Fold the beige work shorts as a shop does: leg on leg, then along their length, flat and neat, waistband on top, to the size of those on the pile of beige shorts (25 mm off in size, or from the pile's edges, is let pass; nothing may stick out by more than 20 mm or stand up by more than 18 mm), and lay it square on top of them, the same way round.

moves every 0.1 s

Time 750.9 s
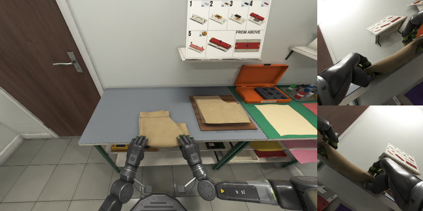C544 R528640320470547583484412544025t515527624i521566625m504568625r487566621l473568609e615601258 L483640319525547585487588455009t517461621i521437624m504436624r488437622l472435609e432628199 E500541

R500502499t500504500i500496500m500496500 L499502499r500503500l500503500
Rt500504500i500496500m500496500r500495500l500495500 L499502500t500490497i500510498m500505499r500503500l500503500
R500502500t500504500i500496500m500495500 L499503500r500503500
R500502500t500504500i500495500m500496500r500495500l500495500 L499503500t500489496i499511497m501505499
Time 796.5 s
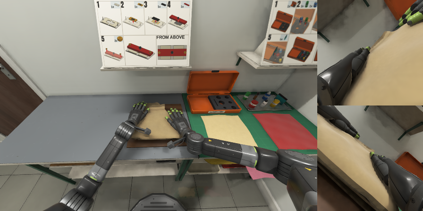C544 R524644347487588545475453585028t556604574i526641600m504653602r483645597l460623585e607596274 L473644363508588546485547413029t555396575i527357597m504347602r483355598l460377585e429628251 E500541

R499502500i501503496 L499508499
R499502500i501503495 L499507500t501499500
R500503499i501504495 L500506500
R500503499i501504494 L500506500
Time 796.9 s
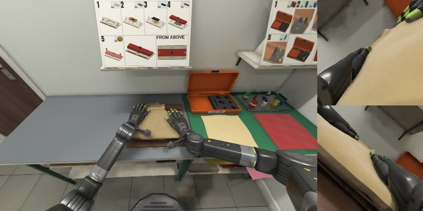C544 R523645347487588545475453585029t555604574i526643598m504653602r483645597l460623585e607597274 L473647363508588546485547413030t557397574i527357597m504347602r483355598l460377585e429629251 E500541

R500503500i501503495 L499506499t496498500
R499503500i501503494 L498506500t497499500
R499504500i501503494 L498507500t493497500
Ri501503493 Lt495498500
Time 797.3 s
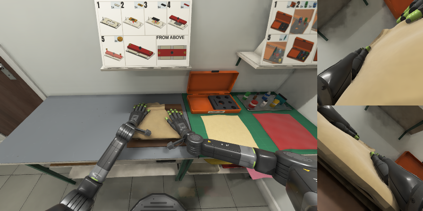C544 R523646347487588546475453585030t555604574i527645595m504653602r483645597l460623585e606597274 L473647363509588546485547413029t556396574i527357597m504347602r483355598l460377585e429629251 E500541

R500504500i501503493 L498508500t494498501
R500504500i500502494 Lt498500501
R499504500i500499502 L499508500t501501501l500501500
R499505500i499496507 L499509500t502501501
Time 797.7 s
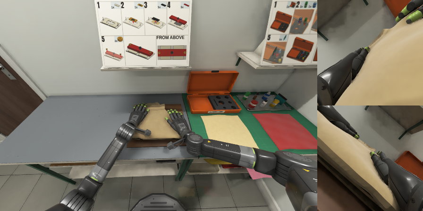C544 R523646348487588545476453585031t555604574i528648589m504653602r483645597l460623585e606597274 L473647363509588546485547413028t552394574i527357597m504347602r483355598l460377585e429629251 E500541

Ri499494510 Lt504502500
R500505500t501499501i499497505
Lt505502500l500500501
R500506500500501499500 Lt501501500
